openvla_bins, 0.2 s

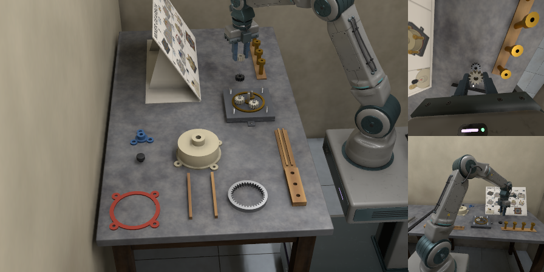R 129 -285 1947, 0 75 66, 92 -26 30, 32. Base. Camera 1161, 0 -75 -66

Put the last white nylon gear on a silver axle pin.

137 149 98 129 144 143 51 128 128 128
